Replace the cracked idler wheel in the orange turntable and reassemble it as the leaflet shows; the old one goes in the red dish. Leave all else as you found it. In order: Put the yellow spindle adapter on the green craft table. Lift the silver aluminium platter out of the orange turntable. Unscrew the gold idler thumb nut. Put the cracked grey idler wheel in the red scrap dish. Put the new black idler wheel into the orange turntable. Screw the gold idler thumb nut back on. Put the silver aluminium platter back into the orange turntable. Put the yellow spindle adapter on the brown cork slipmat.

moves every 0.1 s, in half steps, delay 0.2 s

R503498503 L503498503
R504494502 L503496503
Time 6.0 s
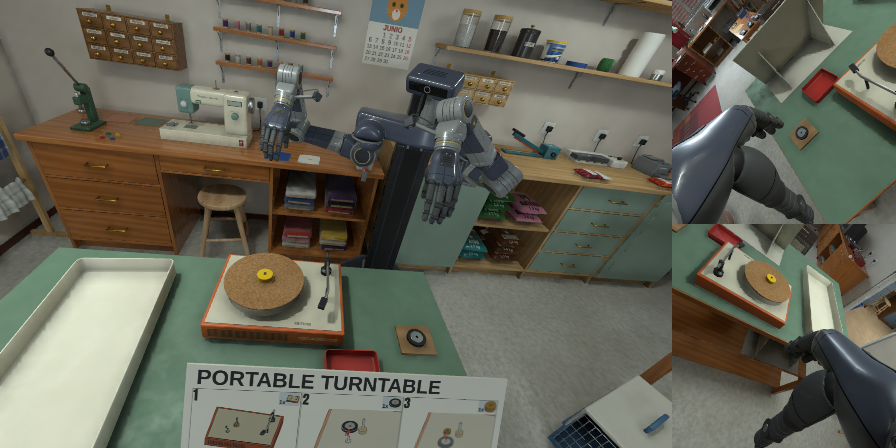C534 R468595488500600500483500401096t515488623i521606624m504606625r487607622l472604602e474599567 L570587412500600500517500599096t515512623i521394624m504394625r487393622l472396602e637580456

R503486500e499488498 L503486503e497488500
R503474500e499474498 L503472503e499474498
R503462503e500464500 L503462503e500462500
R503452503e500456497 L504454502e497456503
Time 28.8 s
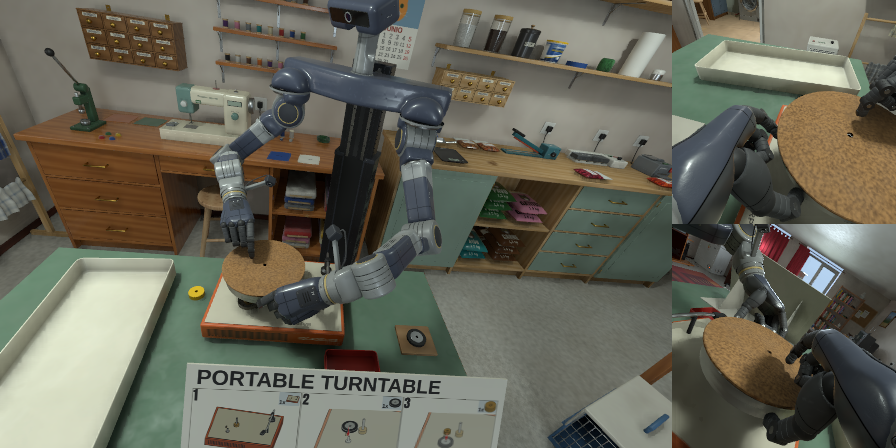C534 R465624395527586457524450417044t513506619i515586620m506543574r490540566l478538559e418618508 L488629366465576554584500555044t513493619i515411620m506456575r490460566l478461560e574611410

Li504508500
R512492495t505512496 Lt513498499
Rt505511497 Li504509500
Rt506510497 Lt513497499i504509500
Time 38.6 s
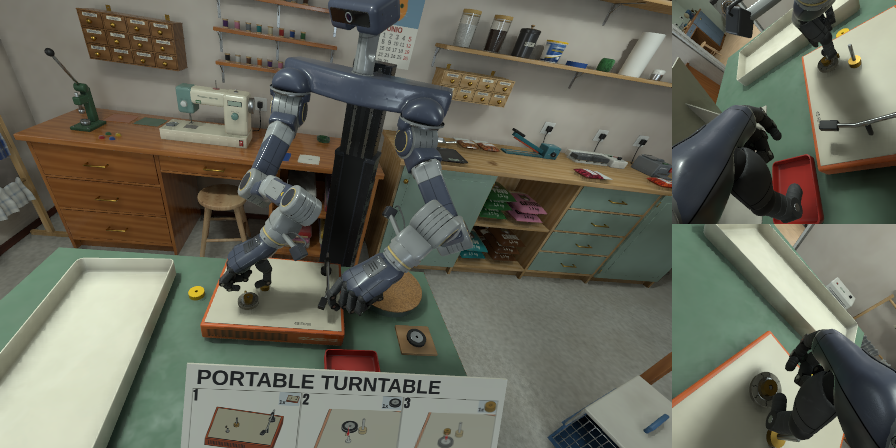C534 R468635372500600500406500465018t517524607i517569608m506544575r490540566l479539560e458609447 L527620355499600500594501534039t515490615i515416616m506457574r490460566l479461560e594608413

R500526503t500505499i500496500
R500518503t500510500i501492501
R500510503t500503499i500498499m500500499
Ri500498500
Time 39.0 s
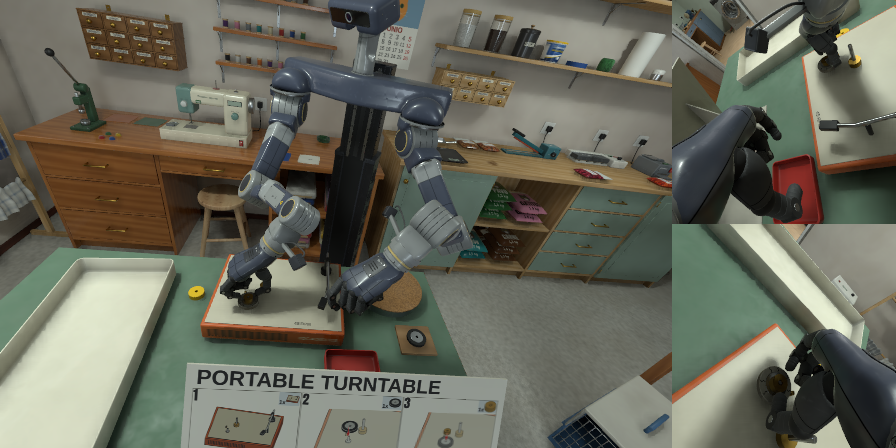C534 R468642372500600500406500465015t517526606i517568608m506544575r490540566l479539560e459612449 L527620355499600500594501534039t515490615i515416616m506457574r490460566l479461560e594608413

Rt500496499i500498499
R497500503t500500499i501495499m500500499r500500499l500500499
Rt500504498i501492497m500500497r500500497l500500497
Rt500506498i501492497m500500497
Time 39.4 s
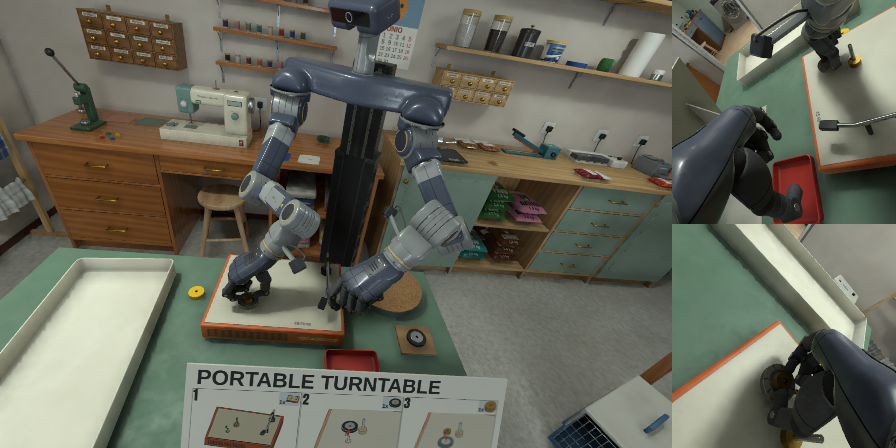C534 R468643372500600500406500465011t517527606i518564608m506543574r490540566l479539560e459612449 L527620355499600500594501534039t515490615i515416616m506457574r490460566l479461560e594608413

R500498503500498500500t501507498i502492497m500500497r500500497
R500498503500486500500t502512495i503487493m500500497r500500497l501500498
R498498501498470501500t502515493i504484490m500500497l501501498
R497500500500442500500t501516492i503481489m500500497r500500497l501501498
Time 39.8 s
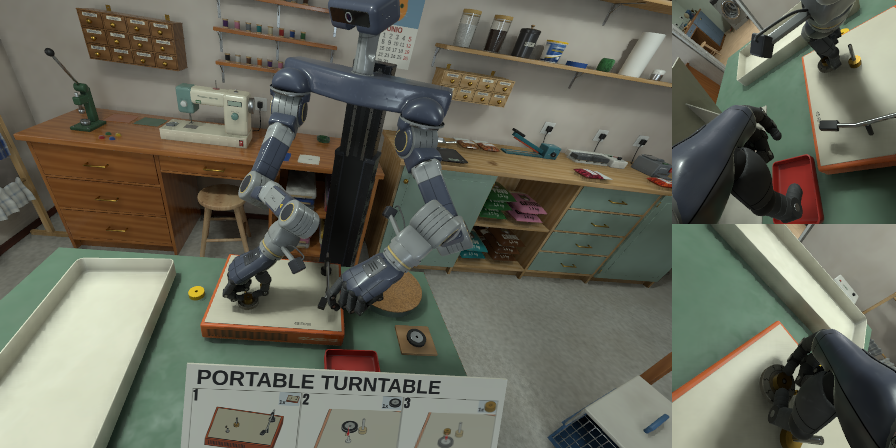C534 R468643372500600500407500463008t518530606i518562607m506543570r490540563l479539557e458613450 L527620355499600500594501534039t515490615i515416616m506457574r490460566l479461560e594608413

R499500498500416500500t500518491i504480488m500500497r500500497l500500498e444528546
R499500498500398500500m500500497l500500498
R503500497500390500500m500500497r500501497l500500498
R504502499500388500500
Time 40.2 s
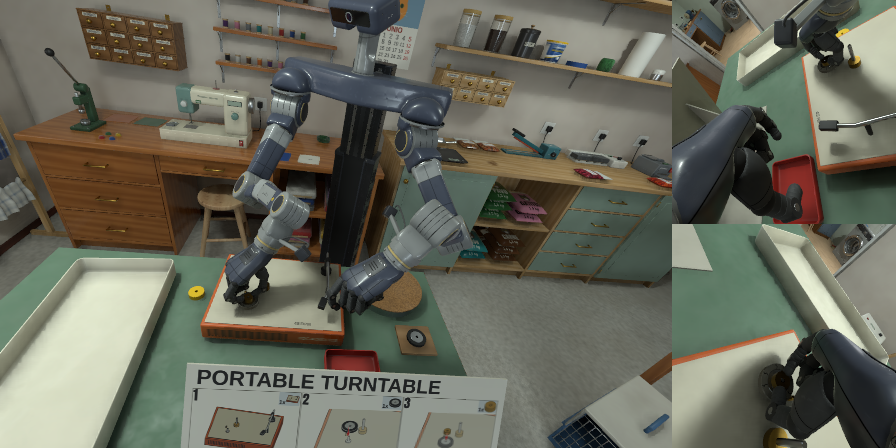C534 R467643372499600500435500424007t521531606i518561608m506544566r490540559l479540554e447618459 L526620356499600500594501534039t515490615i515416616m506457574r490460566l479461560e594608413

R506502500500388500500e450494528
R504502502500390500500m500501499r500501499l500501499
R504502502502392499500
R504504505502394499500
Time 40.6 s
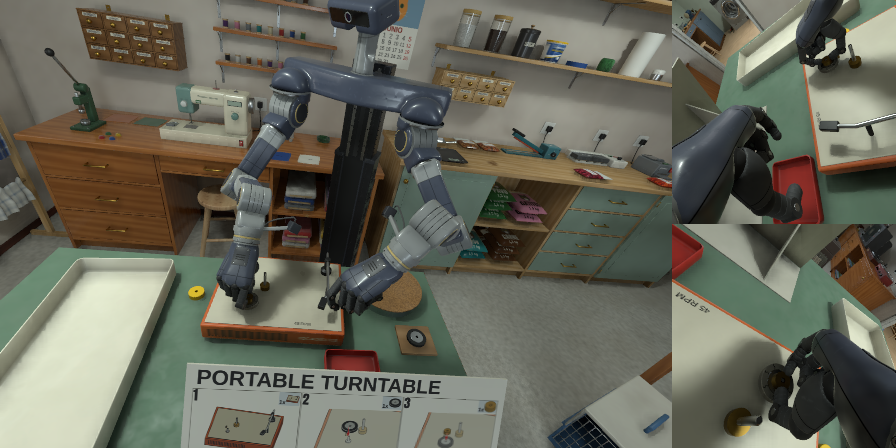C534 R467642371499600500512500401007t517531606i518562608m506544564r490541557l479540552e437617465 L526620355499600500594501534039t515490615i515416616m506457574r490460566l479461560e594608413

R504504505500396500500t502516491i504481488m500501499r499501499l500501499
R502504506501398502500
R502504506503400500500t502514493i503483490
R502502509502424499500t501506497i501492497r501500500
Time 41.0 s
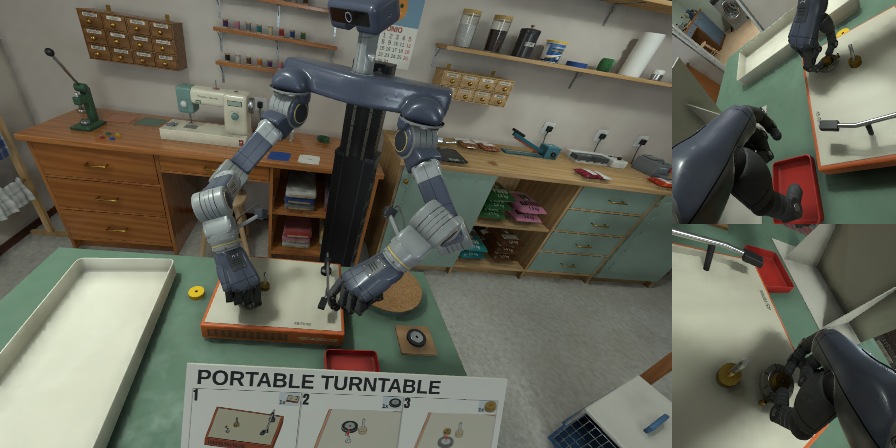C534 R468642370499600499579500438008t516531606i518562608m506545563r490542556l478542551e435607456 L527620355499600500594501534039t515490615i515416616m506457574r490460566l479461560e594608413

R502502509502454499500t500499500i499500500m500499501l500499501
R501502510501488502500t502498500i497502500
R499502508501518502500t502496500i499503500
R497502508500552500500t501496500i499504499
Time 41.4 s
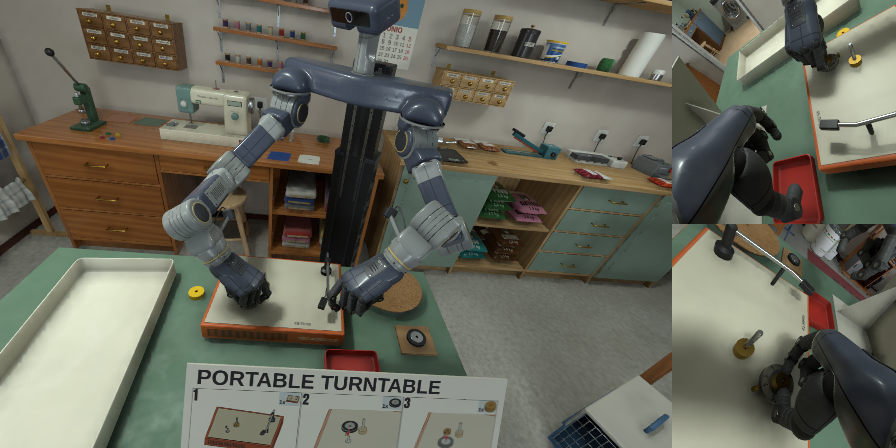C534 R469642370500600499598500481008t515531606i518562609m506545563r491542556l478541551e439599448 L527620355499600500594501534039t515490615i515416616m506457574r490460566l479461560e594608413

R495500504500580500500t500496500e472556559
R495500504500596500500t500499500
R498498504499602498500i499501500
R501498504499604498500
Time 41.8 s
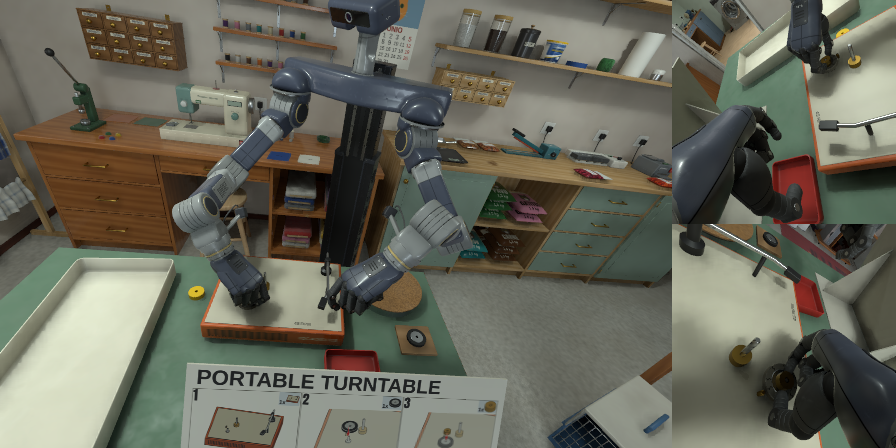C534 R468643371499600500580501440015t516526606i517567608m506544564r491542556l478541552e434610460 L527620356499600500594501534039t515490615i515416616m506457574r490460566l479461560e594608413

R501498504499602498500
R500498503499604498500r500499501
R501500504500608500500m500499505r499500503l500500502
R501500504500610500500t501500500m500500506r499499504l501498506e545498463
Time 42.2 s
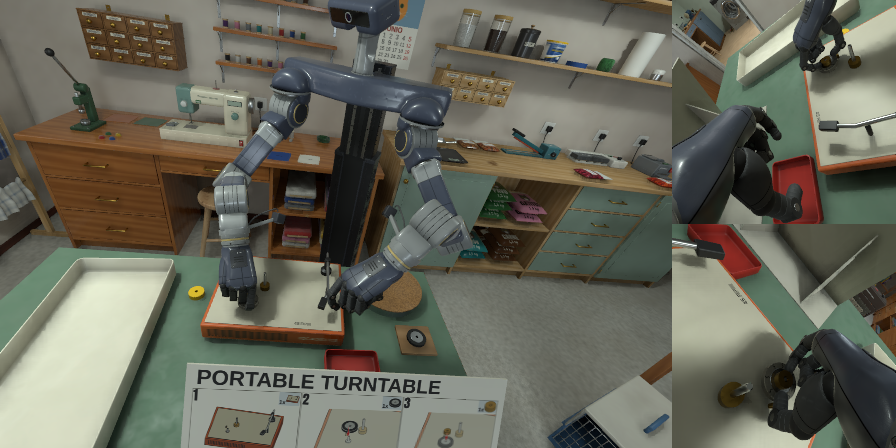C534 R467643371500600500516500401014t516527606i517567608m506544564r491542556l478541552e438618466 L527620355499600500594501534039t515490615i515416616m506457574r490460566l479461560e594608413

R501498504500610500500m500500506r499499507
R500498503501608502500m500500506l500500503
R503498503501604502500r500500504l500500502
R504498505501584502500t501505500i501495500m500500504r500500503l501500502
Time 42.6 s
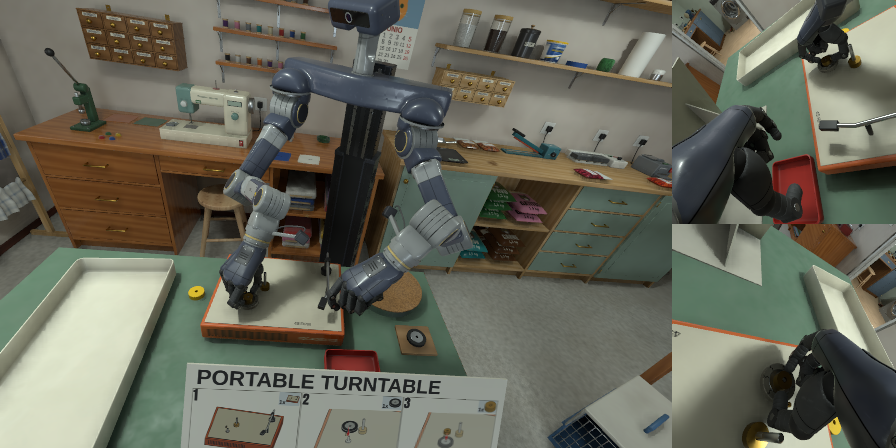C534 R468643372501600499439500421014t517527606i517567608m506544570r490540562l478539557e449617457 L527620355499600500594501534039t515490615i515416616m506457574r490460566l479461560e594608413

R502498506501556502500
R500498506503522500500t500504500i501495500
R498498504503490500500t500498500i501495500l500500501e490496501
R497500503500458500500t500504497i501493496m500500499r500500499l500500499
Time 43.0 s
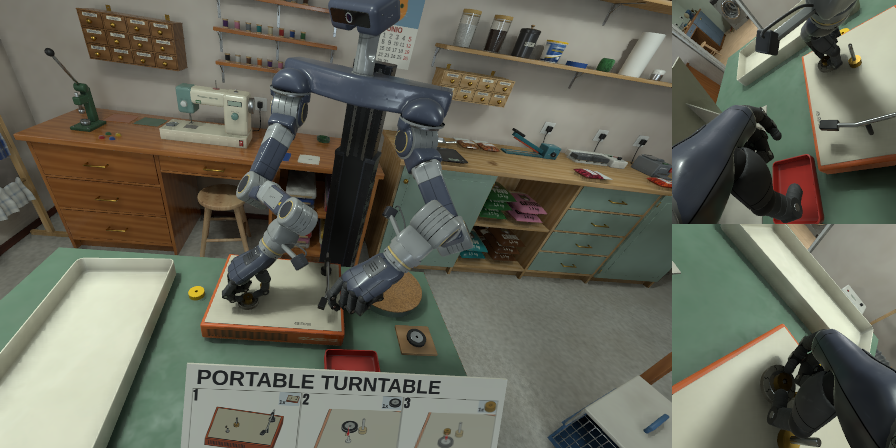C534 R468643372500600499407499462009t518530607i518564608m506544574r490540566l479539559e458612450 L527620355499600500594501534039t515490615i515416616m506457574r490460566l479461560e594608413

R496500501500428500500t501512494i502487493m500500497r500500497l500500497
R498500501500406500500t501516492i502486491
R500498500501394502500t501511496i502490495m500500497r500500497e437520552
R501500502501390502500t501513495i503488494m500500497r500500497l501501498
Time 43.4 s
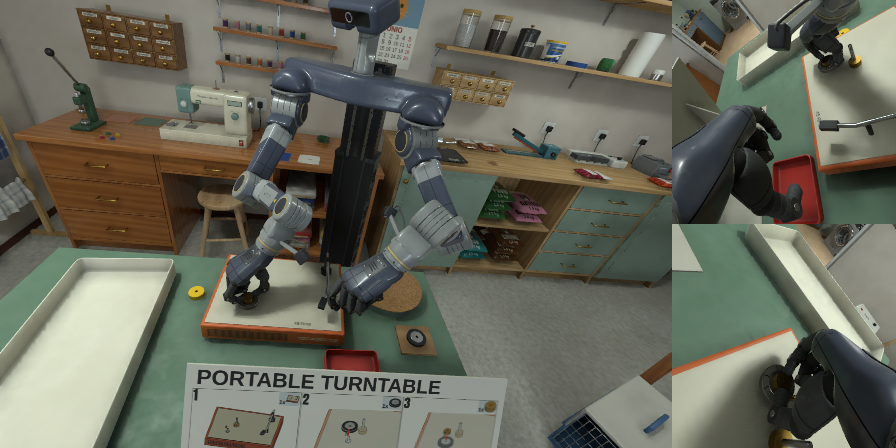C534 R467643372500600500428500430008t518530606i518562608m506544572r490540564l479539558e448617458 L527620355499600500594501534039t515490615i515416616m506457574r490460566l479461560e594608413

R501500502500390500500t501514494i503486493m500500497l501501498
R501500502502390499500t501516492i503484491m500500497r500500497l501501498
R504500502502392499500t501517491i502482489m500500497r500500497l500500498
R503502503500394500500t502518490i503481488m500500497l500500498
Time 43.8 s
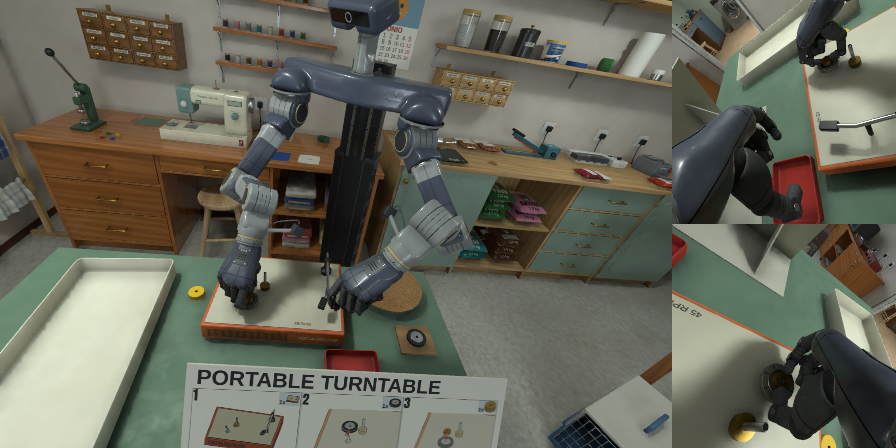C534 R467642371499600500502500400007t518531606i519563608m506544569r490540561l479540555e437617465 L526620355499600500594501534039t515490615i515416616m506457574r490460566l479461560e594608413

R503502503500394500500m500500497r500501497l500500498
R501502504502396499500m500500497l500501498
R502502506502398499500
R502502506502410499500t501511495i502488494
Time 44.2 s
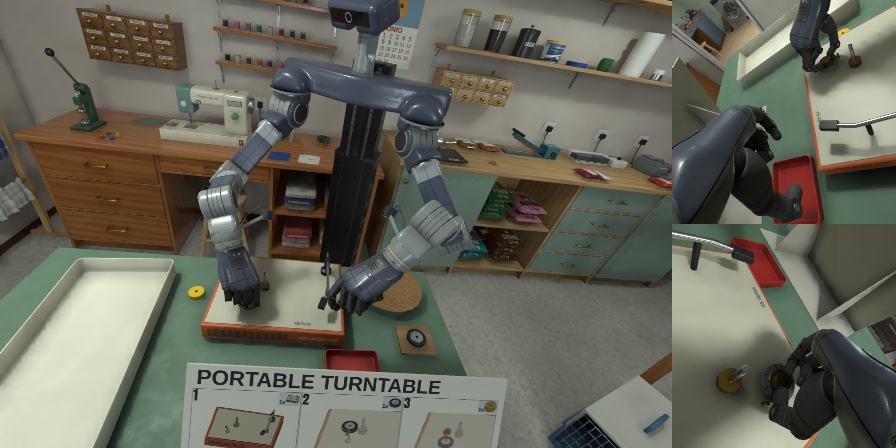C534 R468642370499600499573501431007t518531606i518563608m506544565r490541558l479540552e434608458 L527620355499600500594501534039t515490615i515416616m506457574r490460566l479461560e594608413

R501500507502438499500t500502499i500498499m500500501r500500501l500499501
R501500507503466500500t500499500i500501500r500499501
Rt500497500i500502500
R501500507500496500500t500495502i500503500m500500501
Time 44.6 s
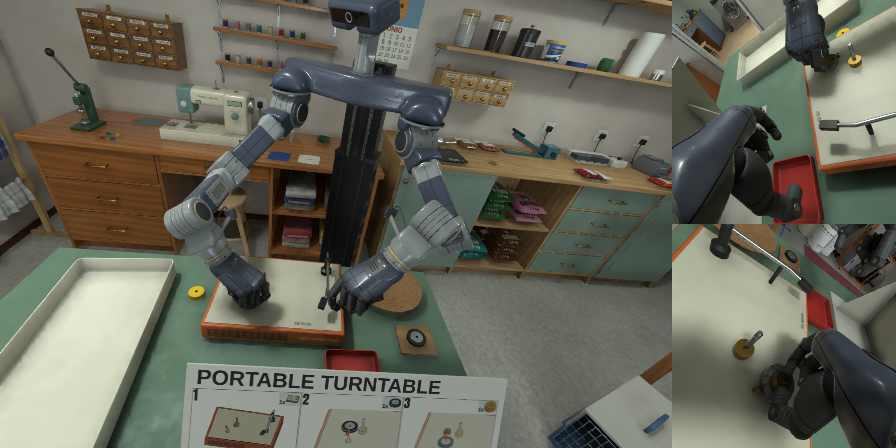C534 R468642370500600499598500480008t518531606i518563608m506544564r490541557l478540552e439598448 L527620355499600500594501534039t515490615i515416616m506457574r490460566l479461560e594608413

Rt500496501
Rt500498500
R500498500500506500500i500501500m500500503r500500502l501500502
R500498500500518500500m500500506r500500504
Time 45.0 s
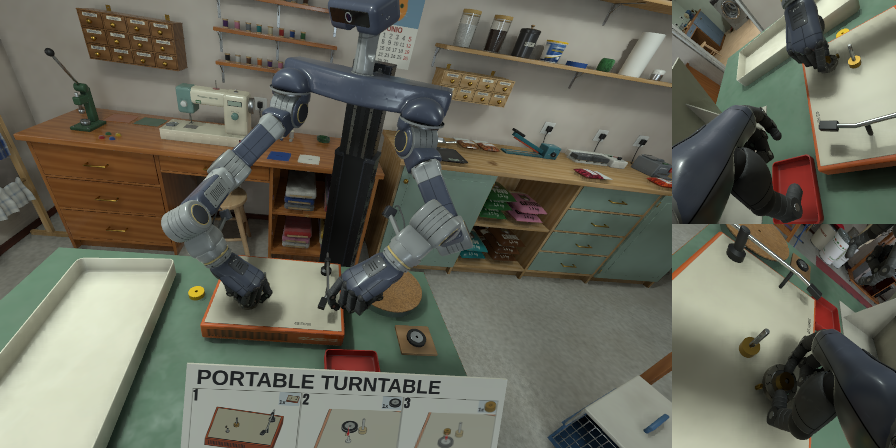C534 R468643371500600499599500484014t518526607i518566608m506544565r490540558l478540553e439598448 L527620356499600500594501534039t515490615i515416616m506457574r490460566l479461560e594608413

R498500501500538500500m500500506r500499504l501499505e478524527
R498500504500568500500m500500505r500500502
R497498505500590500500t499500500m500500503r500500502l500499504
R500498506499600498500r500500502l500500502e493564559
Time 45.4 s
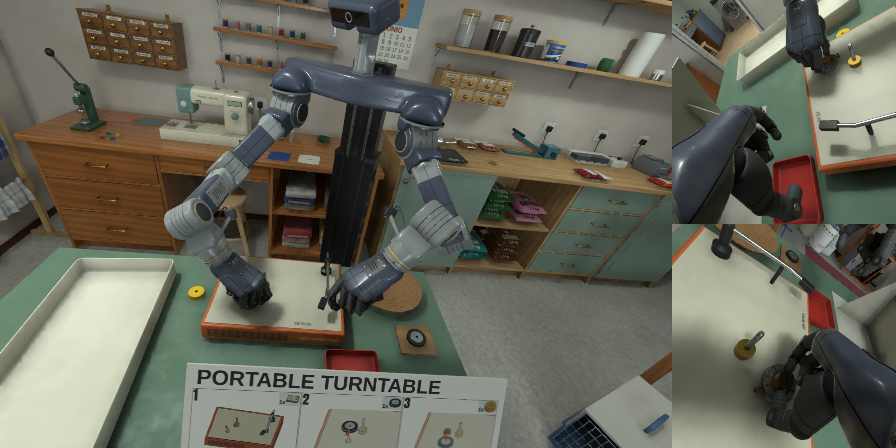C534 R468643370499600500593501463014t518526607i518567608m506544571r490539562l479539556e434604454 L527620355499600500594501534039t515490615i515416616m506457574r490460566l479461560e594608413

R500498503499604498500e518562548
R500498503499606498500r500500502
R500498503499606498500
R501500504500608500500m500500501l500500501
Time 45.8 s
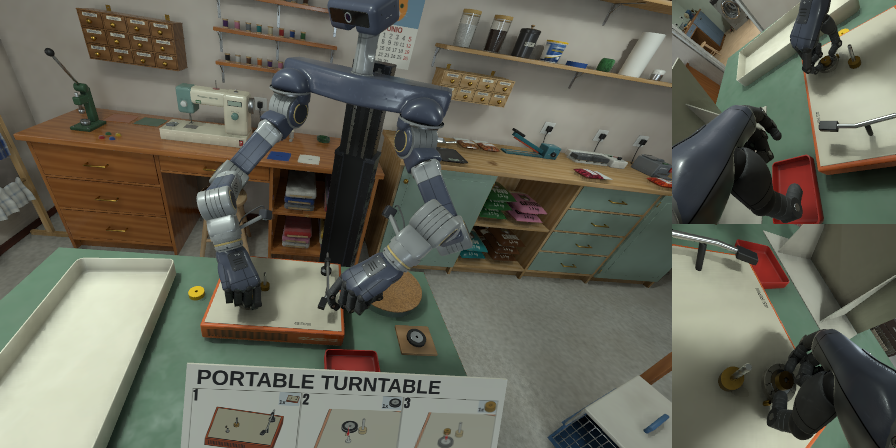C534 R468643371500600500542500409014t517526607i518567608m506544573r490539564l479539559e436617465 L526620356499600500594501534039t515490615i515416616m506457574r490460566l479461560e594608413

R501500504501610502500r500501501
R501500504500610500500
R501498504500610500500e556478446
R501498504501606502500
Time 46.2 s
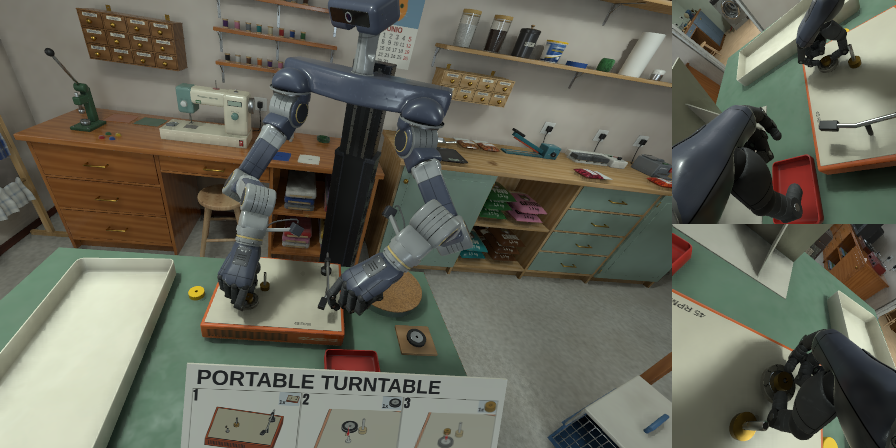C534 R468643371501600500464500407014t517526607i518567608m506544574r490540565l479539560e446620461 L527620355499600500594501534039t515490615i515416616m506457574r490460566l479461560e594608413

R501498504501594502500t500505500i500494500
R502500506501566502500
R501498504501536502500
R500498503501502502500t500499499i500499499
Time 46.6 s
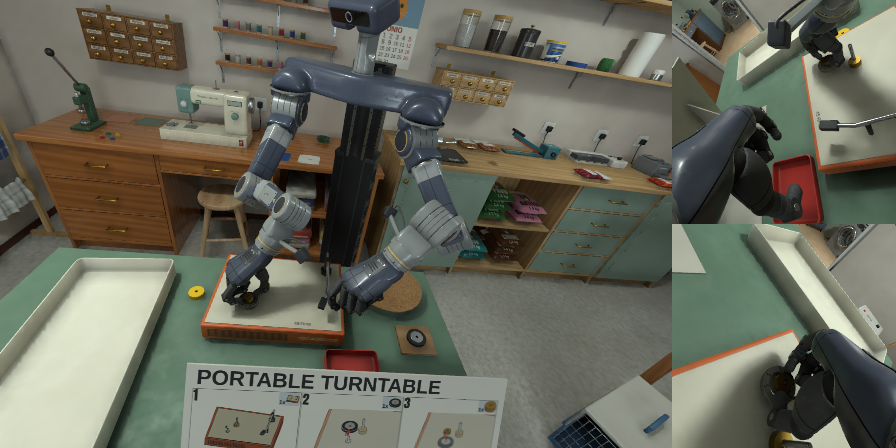C534 R468643372501600499411500454011t517528607i517565608m506544574r490540566l479539560e457614451 L527620355499600500594501534039t515490615i515416616m506457574r490460566l479461560e594608413

R498498501501472502500t501503498i501495497m500500498r500500499l500500499
R497500503503440500500t502507496i502491495m500500497r500500497l501500497e457520530
R497500503502414499500t501510496i502490495m500500497
R498498501500398500500m500500497r500500497
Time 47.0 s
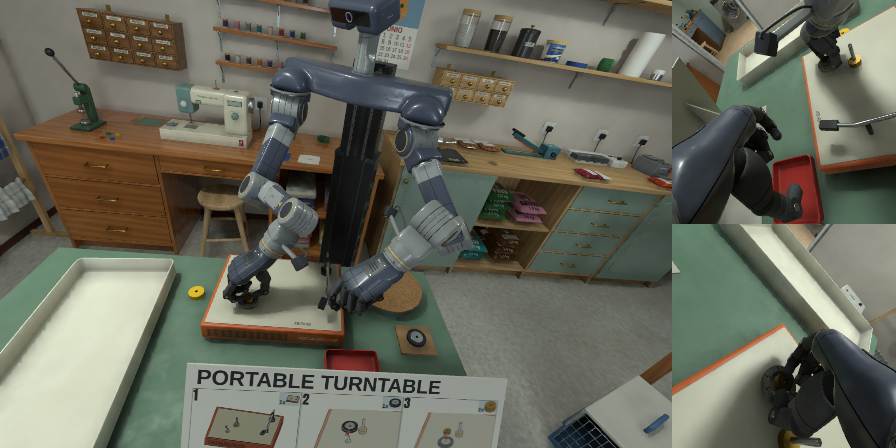C534 R468643372499600500414499449009t517529606i518562608m506544573r490540565l478539559e454615453 L527620355499600500594501534039t515490615i515416616m506457574r490460566l479461560e594608413

R498498501500390500500t500511496i502489495m500500497r500500497l501500497
R500500500500388500500m500500497e443506542
R500500500500390500500m500500497r499500497
R500500500500392500500m500500497r499500497l500500498
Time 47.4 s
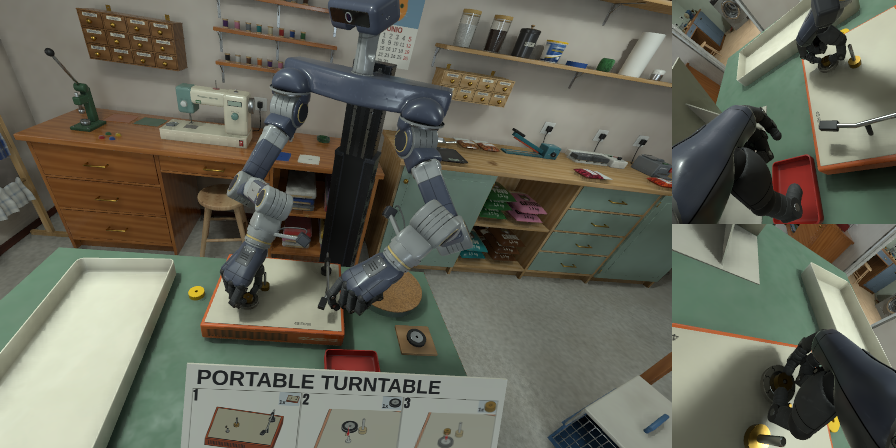C534 R468642371500600501473501404008t518530606i518562608m507544569r491540561l479539556e442619464 L527620355499600500594501534039t515490615i515416616m506457574r490460566l479461560e594608413

R500500500500394500500
R501502502499394498500m500500497r500501498l500501498
R501502502502394499500
R501502502502396499500
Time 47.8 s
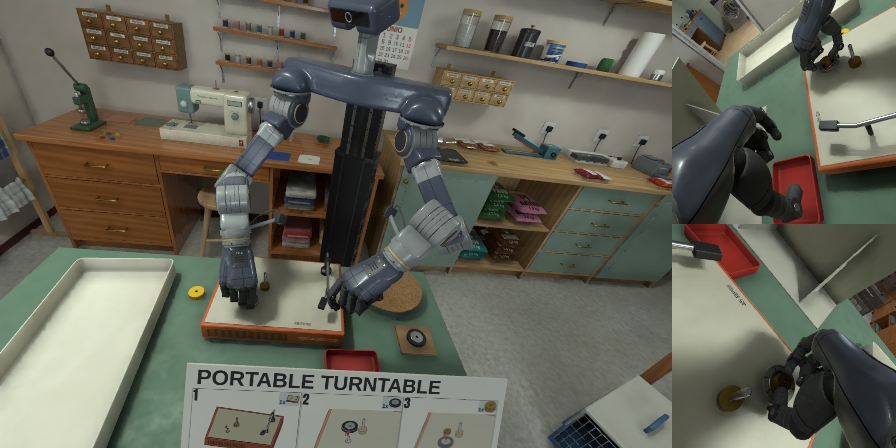C534 R468642371499600500551501414008t518531607i518562608m507544566r490540558l479539553e435613462 L527620355499600500594501534039t515490615i515416616m506457574r490460566l479461560e594608413

R501502502502402499500t500508496i501491496m500501499r500501499l500501499
R500500503502428499500t500503499i500496499m500501500r500500499l500500499
R500500503500458500500t500499500i500501500m500500501r500499500l500499500
R500500503499492498500t499498500i500502500r500499501l500499501
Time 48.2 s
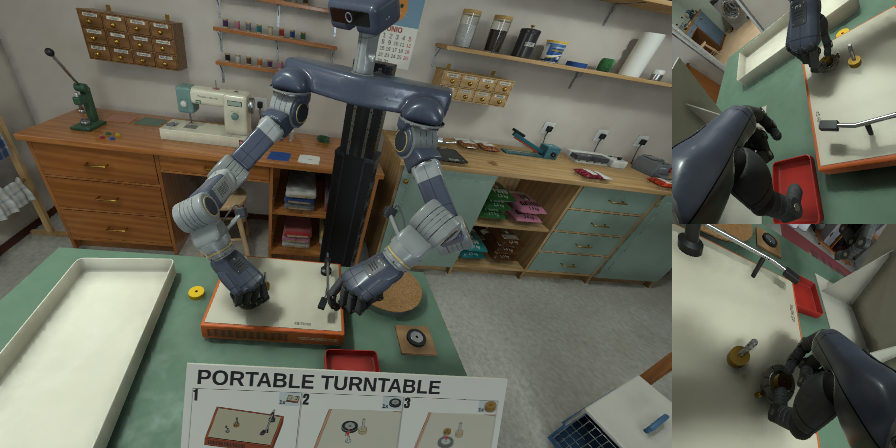C534 R468642370499600500595501470008t518531607i518562608m507544564r490541557l479540552e438600449 L527620355499600500594501534039t515490615i515416616m506457574r490460566l479461560e594608413

R498500504500520497500t499496501i500503500
R498500504500554500500t499496501i500503500
R498500504501582502500t500498500e472556559
R498498504500598500500i500502499
